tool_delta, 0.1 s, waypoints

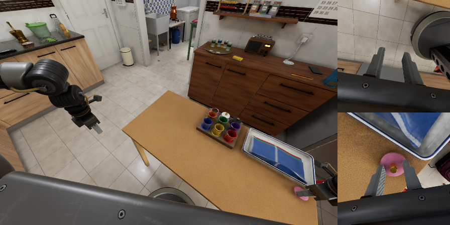R 601 608 54, 0 100 0, 99 0 14, 33. L -350 469 297, 0 100 0, 78 -1 -62, 34. Base. Camera 636, 0 76 65, 100 0 0

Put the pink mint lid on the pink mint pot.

R500501500500500499492 L499500500501500499500 B500500500
